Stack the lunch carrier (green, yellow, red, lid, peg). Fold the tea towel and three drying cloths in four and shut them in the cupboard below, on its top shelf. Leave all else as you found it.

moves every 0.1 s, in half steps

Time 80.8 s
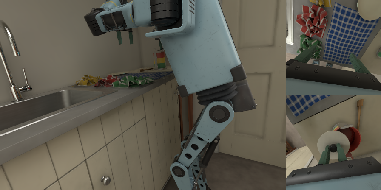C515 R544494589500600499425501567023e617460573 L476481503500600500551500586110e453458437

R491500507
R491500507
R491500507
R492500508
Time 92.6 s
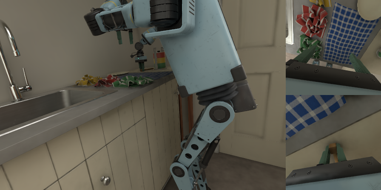C515 R494536592500600500432500574021e558443573 L476481503500600500551500586110e452458437

R499478497
R498468495
R494460493
R492456488502498501500
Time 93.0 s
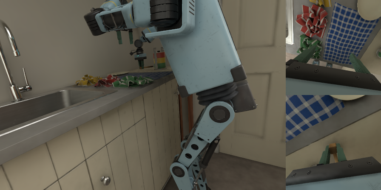C515 R493530591500600500432500574021e559440573 L476481503500600500551500586110e452458437

R484450476505498504500e518482499
R478448465508498508500
R476446459508498508500
R472444453509496508500e508476492
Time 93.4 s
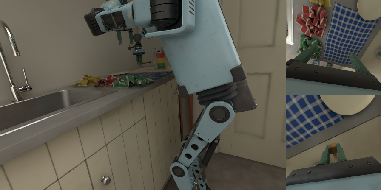C515 R490520585496600504431494572021e562434571 L476481503500600500551500586110e453458437

R470444453509496508500e508478492
R472446453509498510500e507474490
R477446453511498511500e509480493
R486454451511496511500e511482494
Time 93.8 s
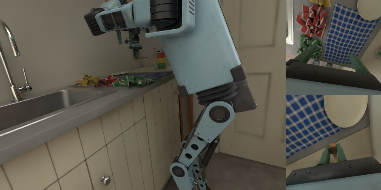C515 R483506574488598513430482570021e564429570 L476482503500600500551500586110e453458437

R506460450514496513500e528476495
R524468449517496516500e542472494
R537476448518496519500
R546480448519498517500
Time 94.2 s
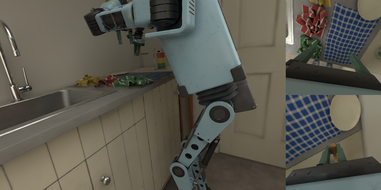C515 R488499563475594524432465564021e572423568 L476482503500600500551500586110e452458437

R546482454517498516500
R542484463514498513500
R535490480509498508500
R526494496507498505500
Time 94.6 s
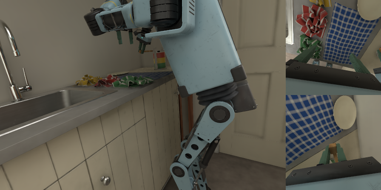C515 R497495555465587534435451559021e581420567 L476481503500600500551500586110e452458437

R516498504
R507500505
hold
hold
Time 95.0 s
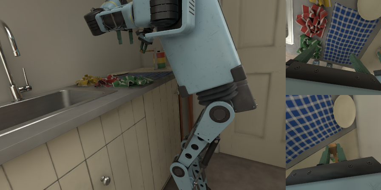C515 R499495556464587535435450558021e584421568 L476481503500600500551500586110e452458437

R500500500
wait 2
R503500503
R506500507
R509500508
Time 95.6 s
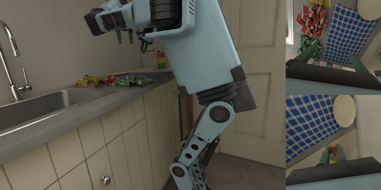C515 R500495557464587535435450558021e585422568 L476481503500600500551500586110e452458437

R509498508
R508498508
R506500507
R506502507
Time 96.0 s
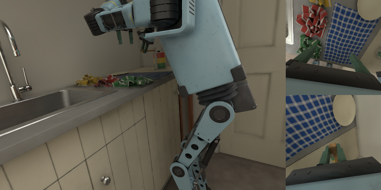C515 R501495558464587535435450558021e588423569 L476481503500600500551500586110e452458437

R508500508
R508500508
R508500508
R508500508
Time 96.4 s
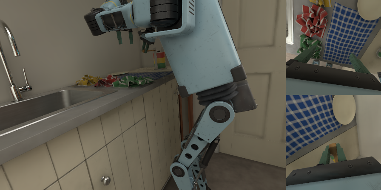C515 R503495560464587535435450557021e590424569 L476481503500600500551500586110e452458437

R508500508
hold
hold
hold
R501500503
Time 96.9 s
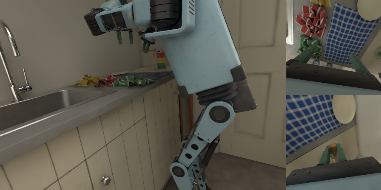C515 R504495561464587535435450557021e592425570 L476481503500600500551500586110e452458437

R504500506
R508500508
R508500508
R508500508e513516505
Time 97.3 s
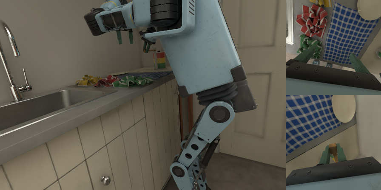C515 R505495563464587535435450558021e593426570 L476481503500600500551500586110e452458437

R508500508
R508500508
R509500510
R509500510
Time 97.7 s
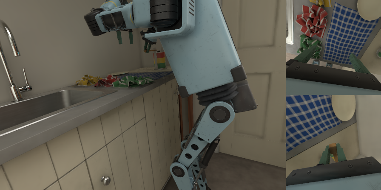C515 R507495565464587535435450558021e596429571 L476481503500600500551500586110e452458437

R508500508
R508500508
R508500508
R508500508
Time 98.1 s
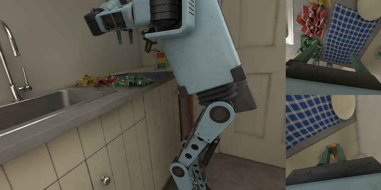C515 R508495566464587535435450558021e599431572 L476481503500600500551500586110e452458437

R508500508
R507500509
R507500509
R508500508
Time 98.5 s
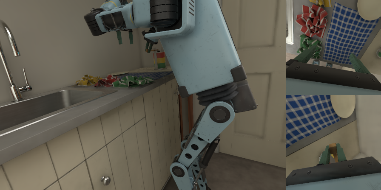C515 R510495568464587535435450558021e602433572 L476481503500600500551500586110e452458437

R508500508
R508500508
R507500509
R507500509
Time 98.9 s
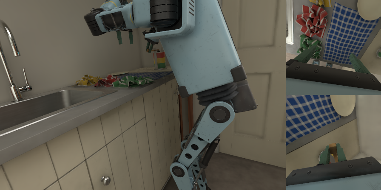C515 R512495570465587535435450558021e604436572 L476481503500600500551500586110e452458437

R508500508
R508500508
R509500508
R509500510
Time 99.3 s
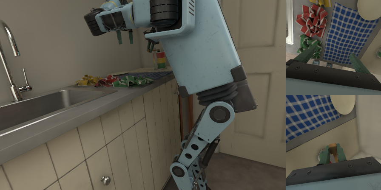C515 R513495572464587535435450558021e607438572 L476481503500600500551500586110e452458437

R508500508
R508500508
R508500508
R507500509
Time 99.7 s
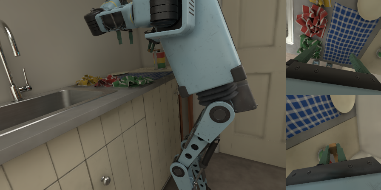C515 R515495574464587535435450558021e609441573 L476481503500600500551500586110e452458437

R507500509
R508500508
R508500508
R508500508
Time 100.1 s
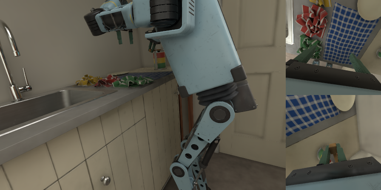C515 R517495576465587535435450558021e611444573 L476481503500600500551500586110e452458437

R507500509
R507500509
R508500508
R508500508
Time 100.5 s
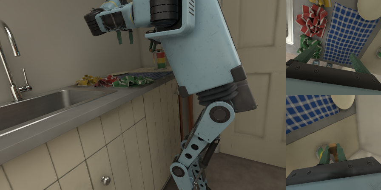C515 R518495577465587535435450558021e613448573 L476481503500600500551500586110e452458437

R506500507
hold
hold
hold
R502500501
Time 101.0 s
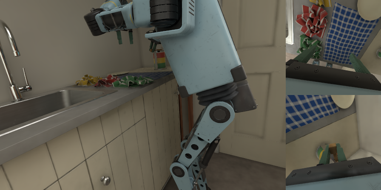C515 R519495578465587535435450558021e614449573 L476481503500600500551500586110e452458437

R505500504
R508500508
R507500509
R507500509
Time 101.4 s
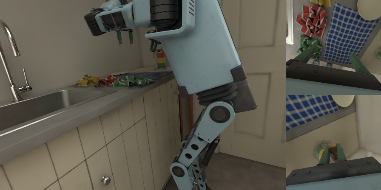C515 R520495580465587535435450558021e616452573 L476481503500600500551500586110e452458437

R508500508
R508500508
R508500508
R507500509
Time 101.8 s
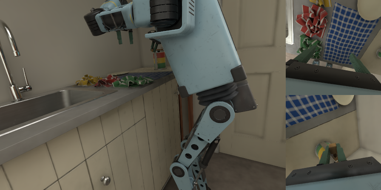C515 R522495582465587535435450558021e617457573 L476481503500600500551500586110e452458437

R508500508
R508500508
R508500508
R504500506
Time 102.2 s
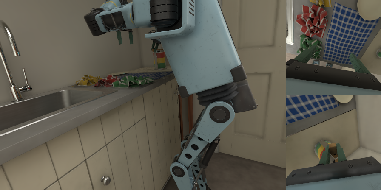C515 R523495583465587535435450558021e618461573 L476481503500600500551500586110e452458437

hold
hold
hold
R502500501
hold
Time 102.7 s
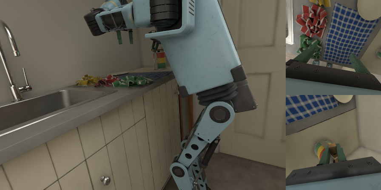C515 R524495583465587535435450558021e618462572 L476481503500600500551500586110e452458437

R501500503
R501500503
hold
hold
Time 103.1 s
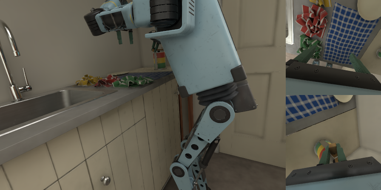C515 R524495584465587535435450558021e619463572 L476481503500600500551500586110e452458437

R500500500500500500524
hold
hold
hold
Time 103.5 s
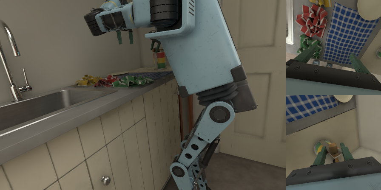C515 R524495584465587535435450558045e619463572 L476481503500600500551500586110e452458437

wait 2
R501498498
R501494494
R497486486
R495478481
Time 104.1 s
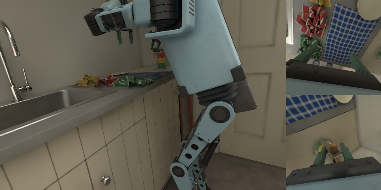C515 R524494582465587535435450558045e618461572 L476481503500600500551500586110e452458437

R495476476 L500502500500498500500
R494480473498498499500 L499504497500494500494e498492495
R491488475495498496500 L499510497500484500500e493484486
R489494476494498493503 L498514495500476500494e490480483
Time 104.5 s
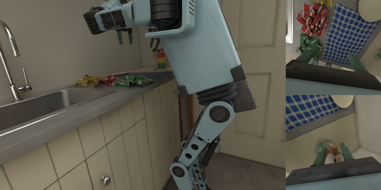C515 R522489577465588534434452558045e617451572 L476482503500600500545500589104e452457436

R486502477492496492500 L496522494500472500500e490484483
R486504477492496492500 L496520494500470500494e491482481
R488506477492496492500 L499520493500468500500e491482481
R486508477492496492504 L499522493500468500495e491482481
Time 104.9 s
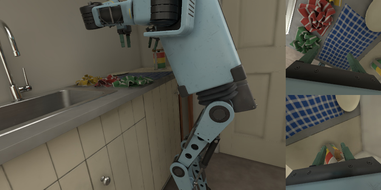C515 R519490572470591528430459558048e612441572 L475487501500600499524501597093e450453432

R485506478492496492500 L496522494502468501500e493478482
R485504478492496492500 L496520494503468499494e494480484
R485504478492496492500 L496520494501468498500e493492486
R486506477492496492503 L499522493500468500495
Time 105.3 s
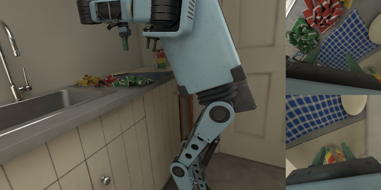C515 R516492567475594522426467558052e605433571 L475492500501600500500500600082e448449428

R485504478492496492500 L498522495500466500500
R485506478492496492500 L497522492500468500494
R486506477492496492500 L497522492500468500500
R486506477493496491503 L497522492500468500495
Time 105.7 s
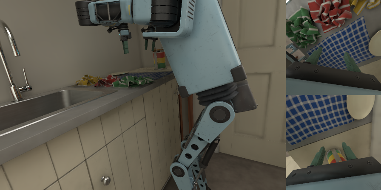C515 R514493562480596517423474558055e598428570 L474496498500600500478500598071e447452427

R487506479493496491500 L498522495500468500500
R485506478492496492500 L498522495500468500494
R487512479492496492500 L496526494500468500500
R489520480492496492500 L497530492500470500500
